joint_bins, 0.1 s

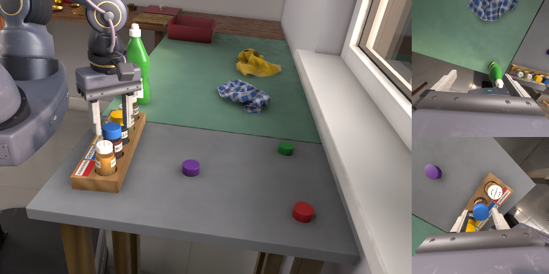R joints -15 10 -19 126 -24 45 73, 336 -252 902, 0 0 -100, -87 -50 0, 54. L joints -19 19 3 80 -20 89 23, 451 157 1111, 0 0 -100, 0 -100 0, 110. Torso joints 477. Base. Camera 415 -882 1259, 15 84 -52, 99 -13 8

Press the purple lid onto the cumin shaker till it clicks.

126 124 130 120 130 140 126 124 128 128 128 128 128 128 128 255 128 128 128 128
